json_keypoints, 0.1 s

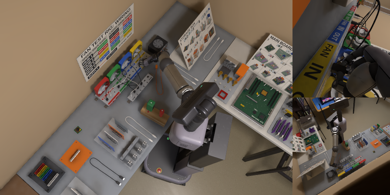R 467 -502 843, 83 -21 -52, 32 94 13, 2, tips 13 32 89, 14 55 93, 5 38 53, -9 36 47. Base. Camera 221 376 2443, 7 -36 -93, -95 -30 5
{"arm": {"points": [367.9, -476.8, 905.1, 463.7, -512.1, 841.1, 470.7, -491.7, 844.0], "thumb": [12.7, 31.7, 88.9], "index": [14.3, 54.7, 93.0], "middle": [5.3, 37.5, 53.0], "ring": [-8.5, 36.3, 47.0]}, "base": [0.0, 0.0, 0.000]}

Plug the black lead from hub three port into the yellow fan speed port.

{"arm": {"points": [368.2, -476.4, 905.6, 464.0, -510.7, 841.2, 470.4, -492.0, 843.8], "thumb": [14.7, 26.2, 90.4], "index": [14.8, 52.6, 90.5], "middle": [5.3, 36.4, 59.2], "ring": [-8.5, 35.2, 53.7]}, "base": [-0.1, -0.1, 0.000]}
